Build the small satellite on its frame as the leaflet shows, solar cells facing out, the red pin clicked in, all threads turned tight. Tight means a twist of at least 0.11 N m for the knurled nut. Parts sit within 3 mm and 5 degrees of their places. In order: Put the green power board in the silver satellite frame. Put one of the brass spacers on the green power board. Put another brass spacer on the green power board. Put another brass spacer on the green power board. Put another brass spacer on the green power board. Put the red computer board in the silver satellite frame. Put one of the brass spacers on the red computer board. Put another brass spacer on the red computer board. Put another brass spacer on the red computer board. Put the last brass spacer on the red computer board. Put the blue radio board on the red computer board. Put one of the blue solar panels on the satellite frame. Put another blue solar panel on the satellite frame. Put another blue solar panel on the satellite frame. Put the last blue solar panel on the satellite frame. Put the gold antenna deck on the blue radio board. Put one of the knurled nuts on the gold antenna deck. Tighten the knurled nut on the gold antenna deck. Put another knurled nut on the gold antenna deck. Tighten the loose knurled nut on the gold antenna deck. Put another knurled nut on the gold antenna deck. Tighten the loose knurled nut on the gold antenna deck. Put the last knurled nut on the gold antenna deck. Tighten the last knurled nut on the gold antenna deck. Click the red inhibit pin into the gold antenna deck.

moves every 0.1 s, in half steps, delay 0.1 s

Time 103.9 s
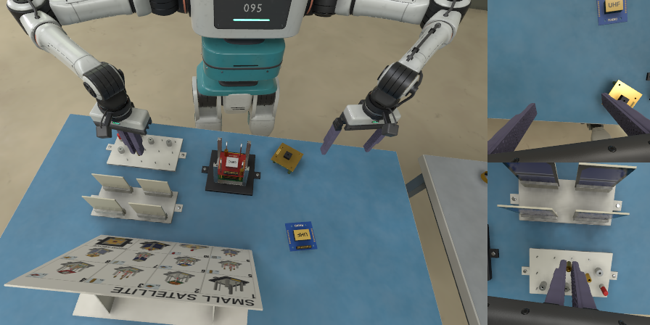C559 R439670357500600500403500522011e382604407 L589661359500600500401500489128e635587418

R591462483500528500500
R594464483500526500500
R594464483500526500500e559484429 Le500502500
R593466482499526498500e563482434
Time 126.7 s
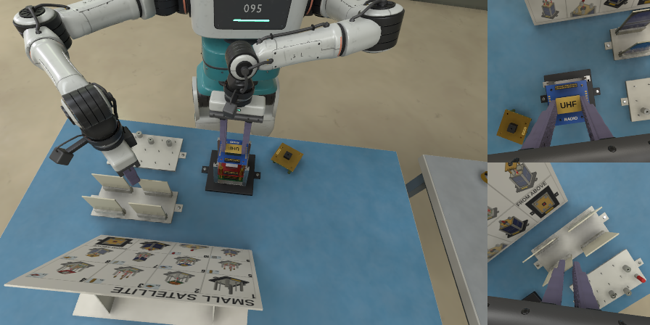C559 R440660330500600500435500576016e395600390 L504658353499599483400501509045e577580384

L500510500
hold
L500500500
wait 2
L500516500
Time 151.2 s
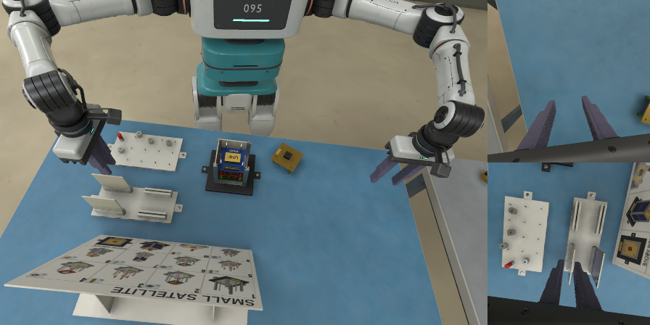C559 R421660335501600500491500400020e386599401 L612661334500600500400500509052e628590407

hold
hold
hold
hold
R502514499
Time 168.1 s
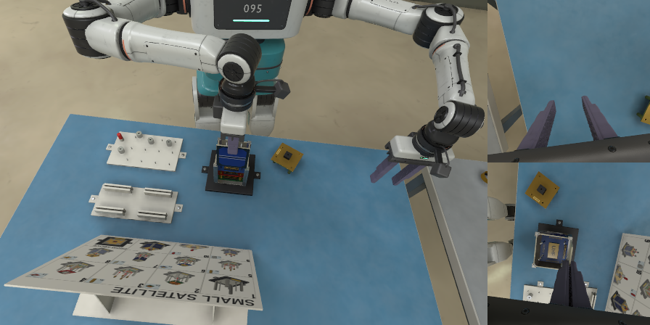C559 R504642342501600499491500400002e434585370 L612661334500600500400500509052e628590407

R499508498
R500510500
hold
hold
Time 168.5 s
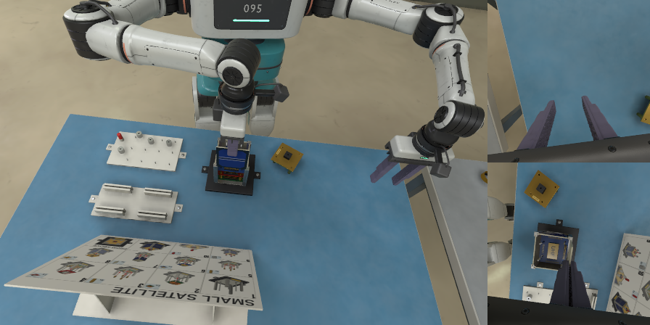C559 R503644342500600500491500400002e434586370 L612661334500600500400500509052e628590407

hold
R500516500
R500536500
R500554500
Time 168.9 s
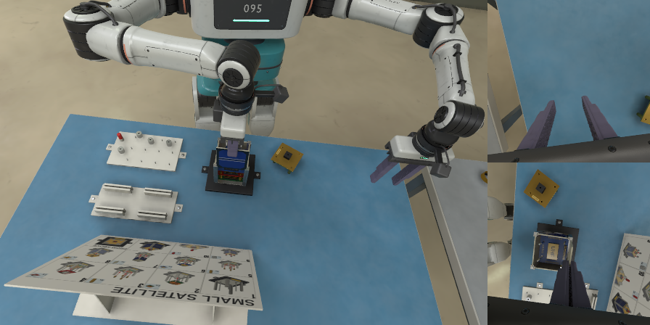C559 R504646342500600499491499400002e433587370 L612661334500600500400500509052e628590407

R500564500
R500564500
R500556500
R500544500
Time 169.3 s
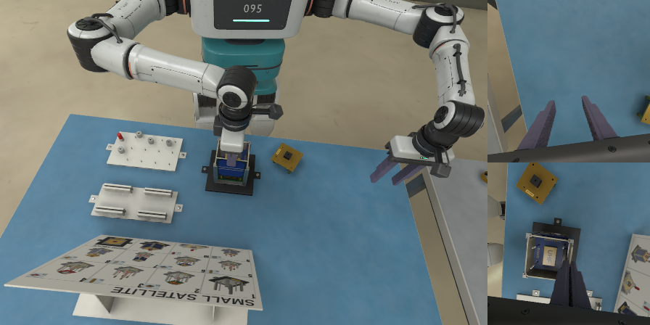C559 R504659342500600500491500400002e433594369 L612661334500600500400500509052e628590407

R500536500
R500526500
R500518500
R500508500
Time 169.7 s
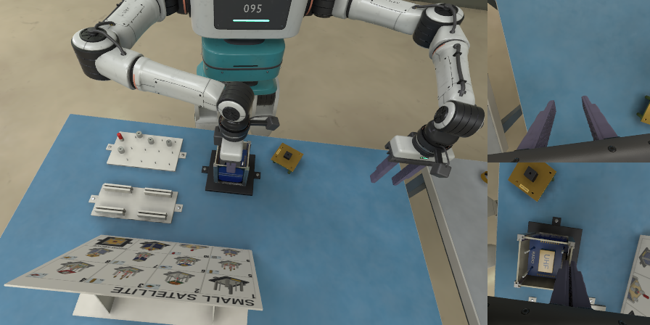C559 R504666342501600500491500400002e433597369 L612661334500600500400500509052e628590407

hold
R500500500
hold
R500500500500500500510
R500500500500500500508
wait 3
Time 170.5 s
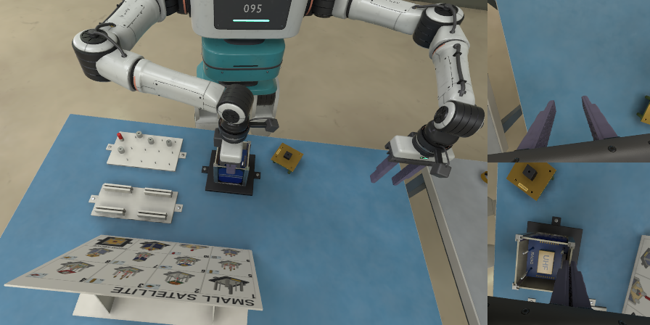C559 R503667342500600500491500400010e433597369 L612661334500600500400500509052e628590407

hold
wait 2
R500494500
R500486500
R500474500
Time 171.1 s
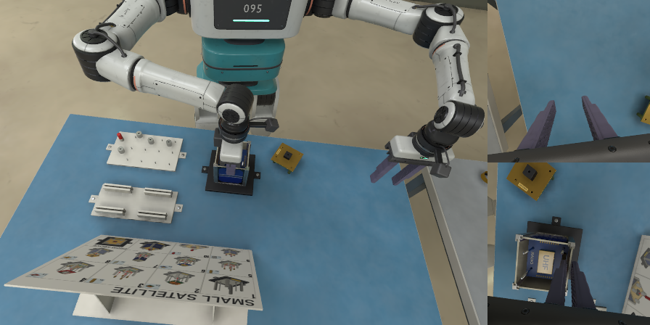C559 R504666342501600500491500400010e433596369 L612661334500600500400500509052e628590407

R503464501500502500500
R517450508500508500500
R539444520501516502529e534464498
R561462530501520502500e553470495
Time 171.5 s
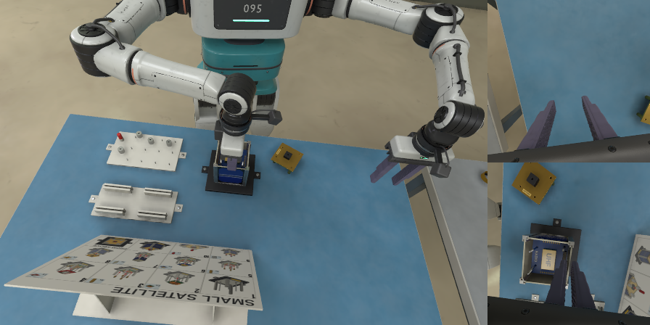C559 R506657343501600500487500401010e436591368 L612661334500600500400500509052e628590407

R578490538500522500500
R584512544500522500500
R583522542500520500500
R581530541500520500500
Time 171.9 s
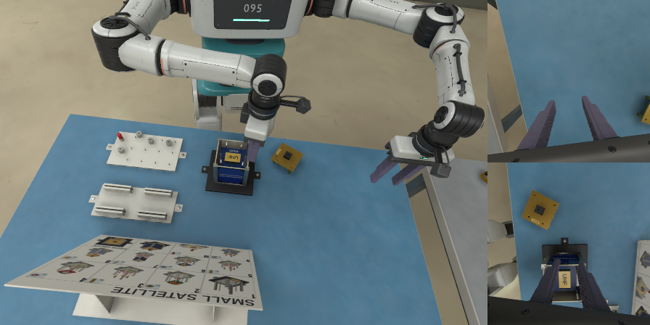C559 R523656352500600500471500404039e452590367 L612661334500600500400500509052e628590407

R581536541500520500500
R577542539499520498500
R576546537499518498500
R566550534500518500500
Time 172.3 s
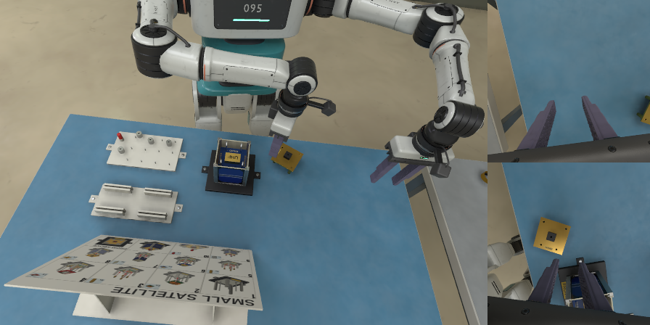C559 R540664360499600500457500410039e468594369 L612661334500600500400500509052e628590407

R556550529499518498500
R537542517499514498500
R520530509501508497500
R507516503
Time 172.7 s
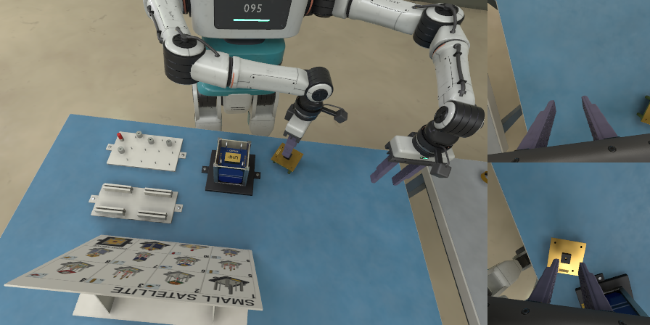C559 R550674366499600500447500415039e476599371 L612661334500600500400500509052e628590407

hold
R500500500500500500500
R500500500
R500502500
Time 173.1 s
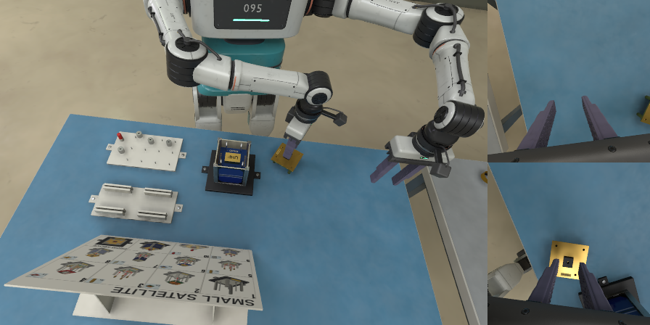C559 R551675366500600500446500416039e476599371 L612661334500600500400500509052e628590407

R498512501
R499524503
R499530503
R501528502
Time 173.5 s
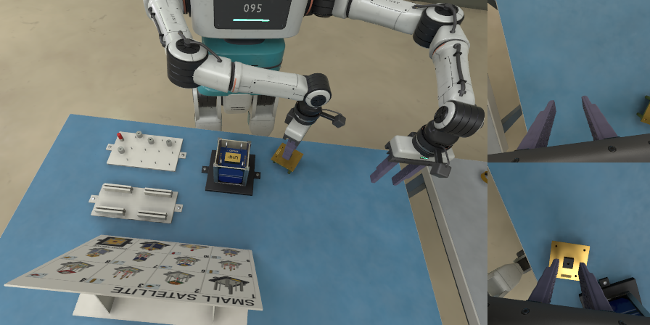C559 R551679366500600500446500416039e477602371 L612661334500600500400500509052e628590407

R500522500
R500516500
R500508500
R500502500
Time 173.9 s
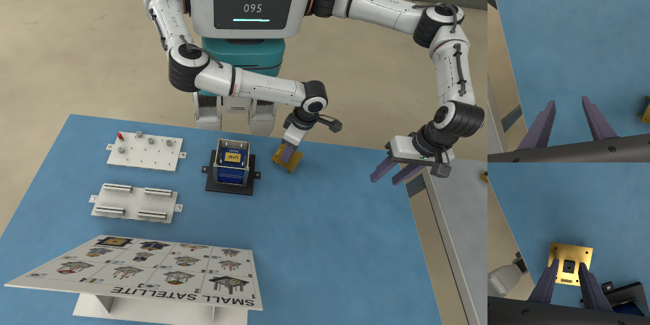C559 R551683366500600500446500416039e477604371 L612661334500600500400500509052e628590407

hold
hold
R500500500500500500461
hold
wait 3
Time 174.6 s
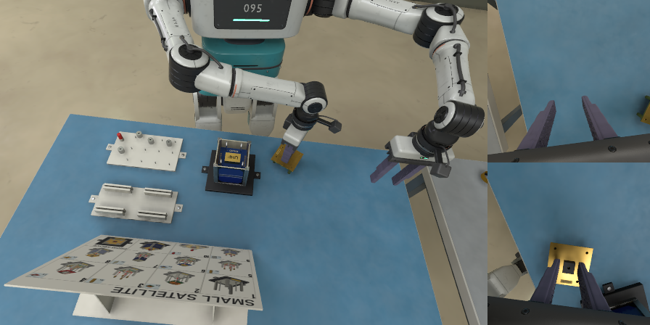C559 R551683366500600500446500416022e477604371 L612661334500600500400500509052e628590407

hold
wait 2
R500482500500502500500
R497462499500504500500
R493436497500510500500
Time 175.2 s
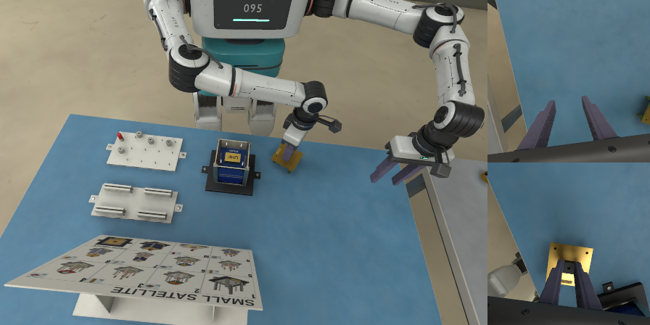C559 R551681366500600500445500416021e476601371 L612661334500600500400500509052e628590407

R486416497500516500500
R472406494500524500500
R459408488500530500500
R444416483501536502500
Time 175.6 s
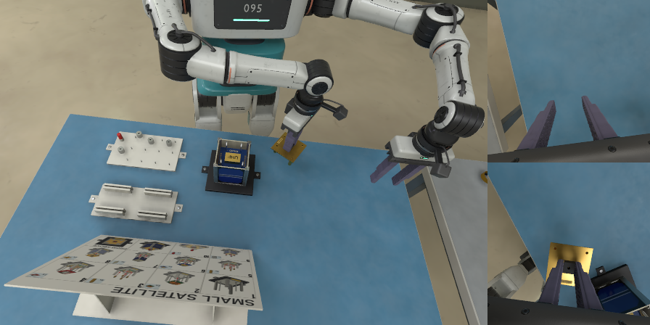C559 R546663365501600500434500425021e470591369 L612661334500600500400500509052e628590407

R433428481501542502500
R421442479501546502500
R412454477501550502500
R407470473501552502500
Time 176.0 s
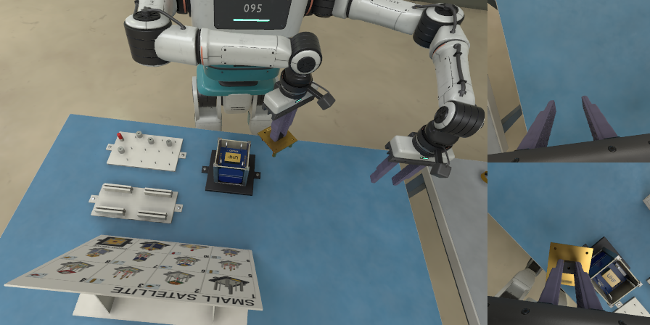C559 R531648361500600500413500450021e454584369 L612661334500600500400500509052e628590407

R405484473501554502500
R406498474501556502500
R415510478500556500500e423496513
R443516484500544500500
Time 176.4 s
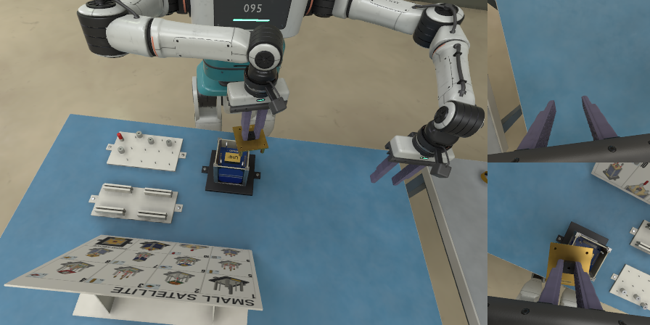C559 R510646355500600500401500490021e435582371 L612661334500600500400500509052e628590407

R471516492501528502500
R491512496501514502500
hold
hold
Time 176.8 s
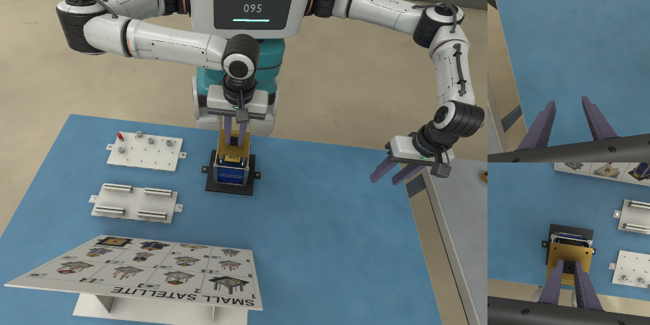C559 R505649354500600501400500509021e431583371 L612661334500600500400500509052e628590407

hold
R500502500
R500506500
R500510500
R500512500
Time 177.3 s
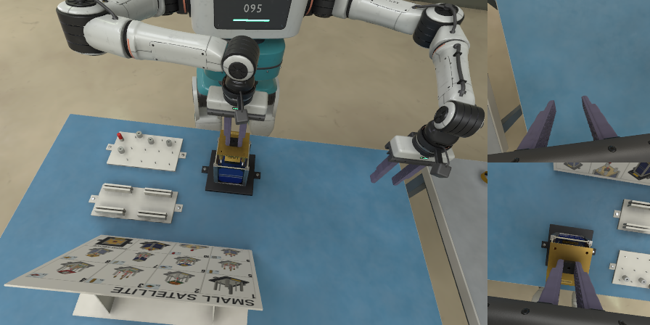C559 R505649354500600501400500509021e431584371 L612661334500600500400500509052e628590407

R500512500
R500510500
R500508500
hold
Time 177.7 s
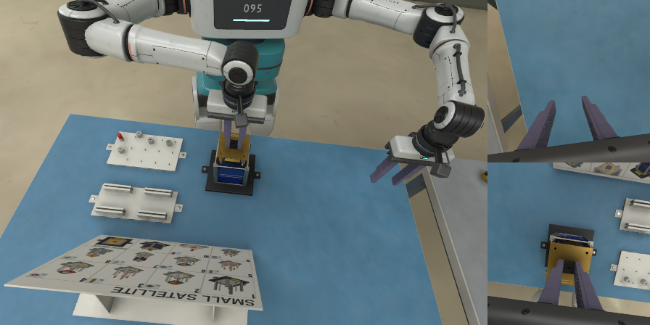C559 R505652354500600501400500509021e431585371 L612661334500600500400500509052e628590407

hold
hold
R500512500
R500528500
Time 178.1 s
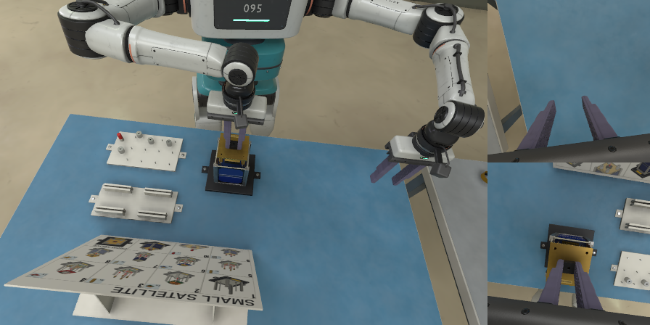C559 R505653354500600501400500509021e431585371 L612661334500600500400500509052e628590407

R498536501500502500500
R498534501
R500526500
R500518500
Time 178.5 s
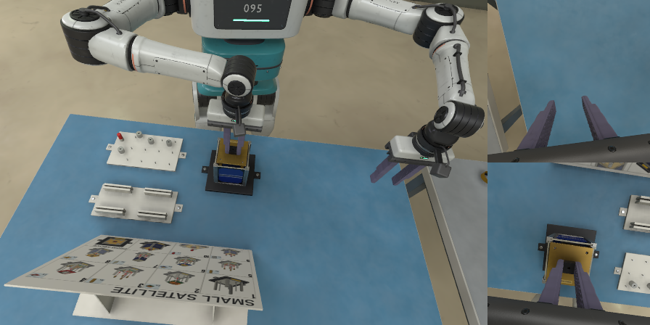C559 R504660354500600500400500510021e431589370 L612661334500600500400500509052e628590407

R500510500
hold
hold
R500500500500500500510
R500500500500500500507
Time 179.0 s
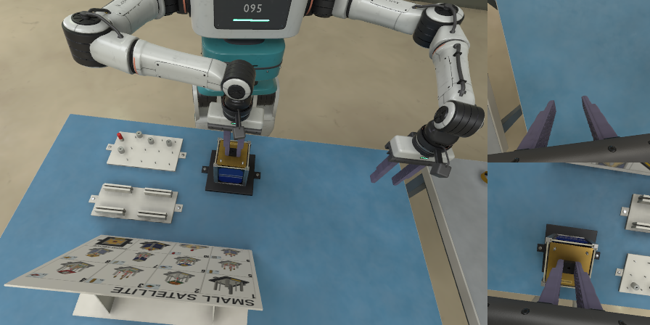C559 R504662354500600500400500510021e431589370 L612661334500600500400500509052e628590407

hold
hold
hold
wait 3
R500486500
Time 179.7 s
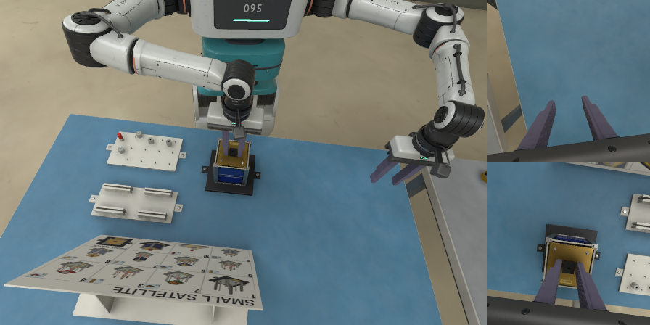C559 R504662354500600500400500510028e431589370 L612661334500600500400500509052e628590407

R498470501500494500500
R484464508500472500500
R467468516500450500500
R448482523500436500500
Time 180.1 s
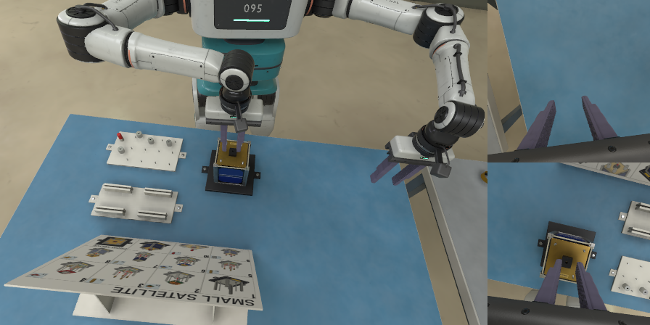C559 R501655355500600500401500490028e427587371 L612661334500600500400500509052e628590407

R434496530500430500500
R424510534500428500500
R421518536501426502500e424514536
R419526537501426502500e427516541
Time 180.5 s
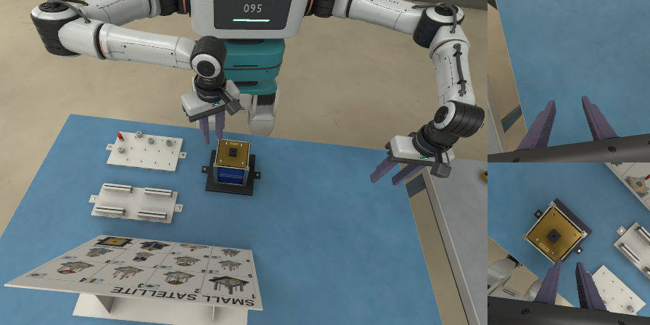C559 R485656362500600500420500440028e412590378 L612661334500600500400500509052e628590407

R419530537501428502500
R419536540501428502500
R420540538500428500500
R423546535500428500500
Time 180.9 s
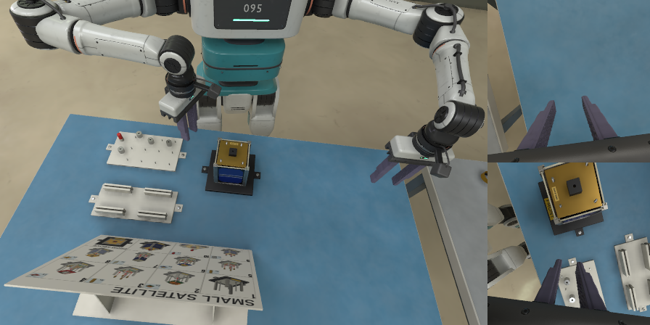C559 R468664371500600499463499407028e395596390 L612661334500600500400500509052e628590407

R427550534501428502500
R435554532501430502500
R447556524501436502500
R466548514501452502500
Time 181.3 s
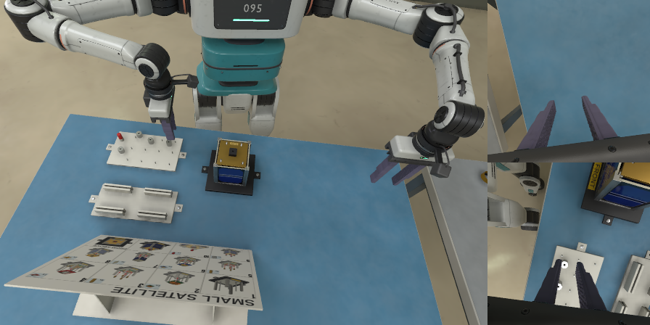C559 R453676377500600499514499401028e384602405 L612661334500600500400500509052e628590407

R484534508500470500500
R494516502500486500500
hold
R502500499
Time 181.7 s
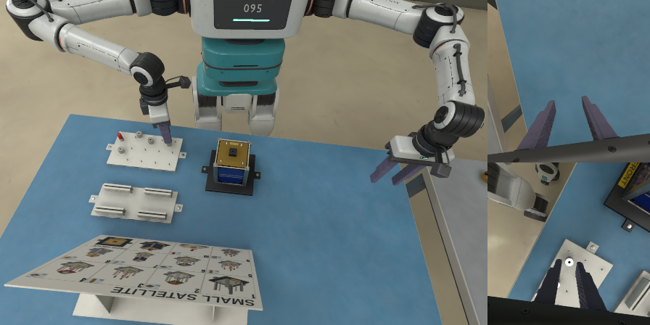C559 R451680378500600500528500404028e382603407 L612661334500600500400500509052e628590407

hold
hold
hold
R500512500
R501524497
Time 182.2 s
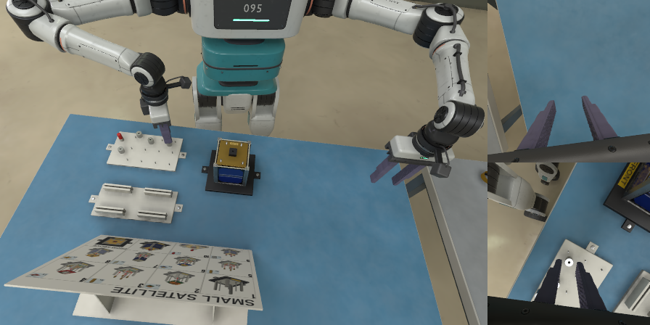C559 R451680378500600500527500404028e383603407 L612661334500600500400500509052e628590407

R499528498e505500492
R500526500
R500520500
R501516502
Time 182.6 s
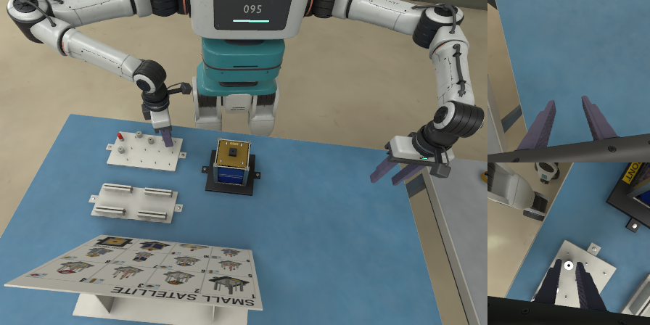C559 R451686378500600500527500404028e383604406 L612661334500600500400500509052e628590407

R500508500
hold
hold
R500500500500500500472
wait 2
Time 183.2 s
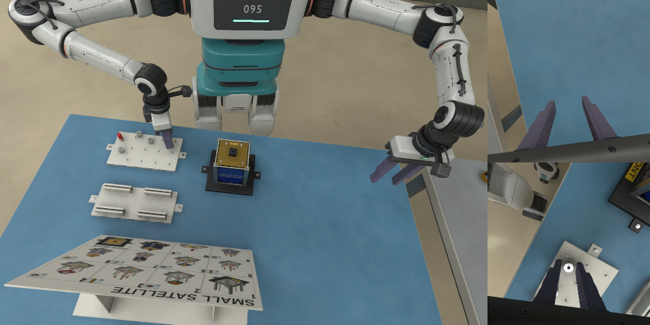C559 R451688378500600500527500404028e383604405 L612661334500600500400500509052e628590407

hold
hold
hold
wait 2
R500486500
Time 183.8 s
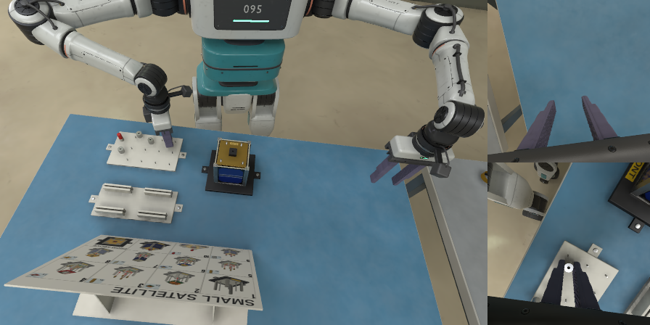C559 R451688378500600500527500404017e383604405 L612661334500600500400500509052e628590407

R502470499500494500500
R511458491500472500500
R524454482500448500500
R541450472500432500500
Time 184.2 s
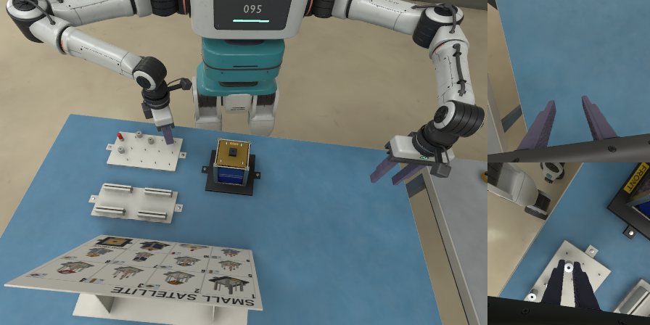C559 R454680376500600500546499411017e384602403 L612661334500600500400500509052e628590407

R554448461501424502500
R562448456500422500500
R566452454500422500500
R567454453500420500500e560474441
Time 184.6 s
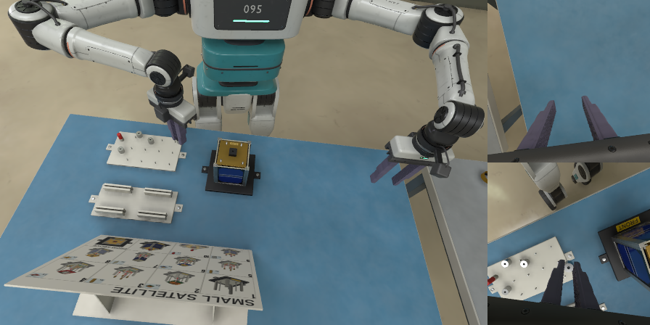C559 R467668367500600500587500451017e395598390 L612661334500600500400500509052e628590407

R569456452500420500500e565472445
R569460452499422498500e564478452
R567462453499422498500e563486458
R566464454499420498500e568484462
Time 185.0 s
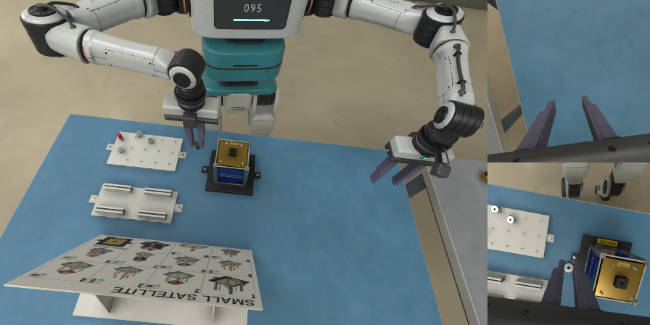C559 R482659356500600500600500509017e410593378 L612661334500600500400500509052e628590407

R565472457500420500500
R555480460497424499500
R545488467499428498500
R529498479499444498500
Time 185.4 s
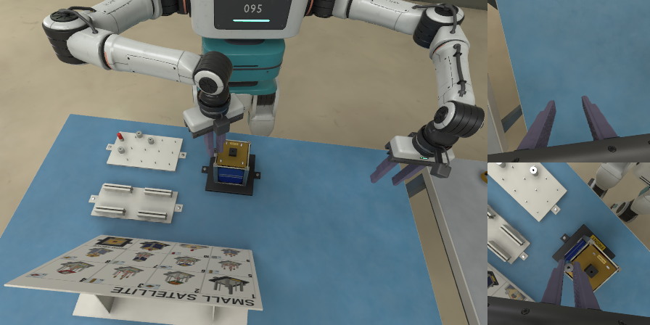C559 R494654348500600501579500562017e423591372 L612661334500600500400500509052e628590407

R514504489500464500500
R504504495498484501500
hold
R500500500499500498500
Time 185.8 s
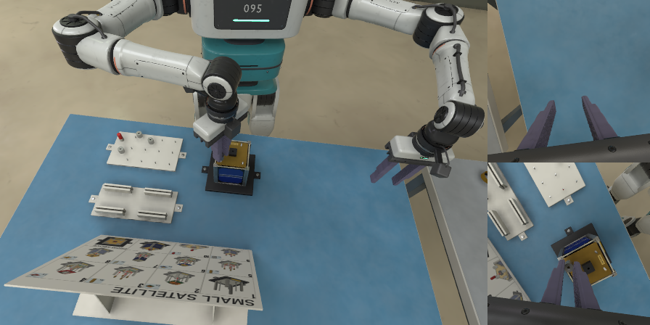C559 R496655347500600500567500574017e425592371 L612661334500600500400500509052e628590407

hold
hold
hold
R498504501
R498508501501498502500
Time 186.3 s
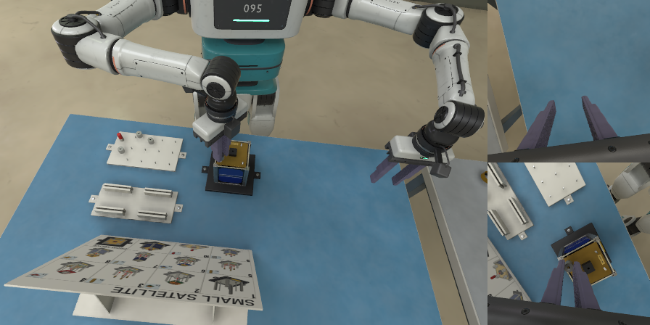C559 R496655346500600500567500574017e425592371 L612661334500600500400500509052e628590407

R500510500
R501510502
R501510502
R500510500
